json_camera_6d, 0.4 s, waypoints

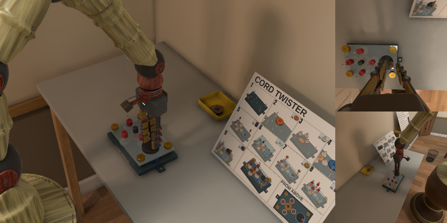R -44 82 1361, 1 77 64, 59 51 -62, 30. Base. Camera 1034, -1 -77 -64
{"arm": {"position": [-0.044, 0.082, 1.361], "rotation": [0.807, -0.389, 0.445, 0.591, 0.513, -0.623], "gripper": 0.030}, "base": [0.000, 0.000, 0.000]}

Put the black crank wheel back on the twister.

{"arm": {"position": [-0.062, 0.034, 1.297], "rotation": [0.807, -0.390, 0.444, 0.591, 0.513, -0.623], "gripper": 0.070}, "base": [0.000, 0.000, 0.000]}
